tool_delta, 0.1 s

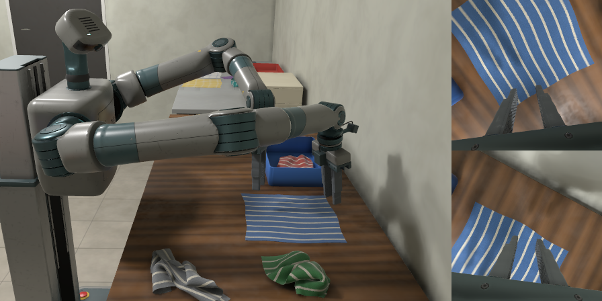R 330 590 1124, 17 98 8, 35 2 -94, 36. L 116 590 1198, 2 100 -7, -37 -6 -93, 36. Base. Camera 676, 1 37 93, 100 -2 0

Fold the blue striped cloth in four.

R508491518495500521500 L494527518504497477500 B500500500
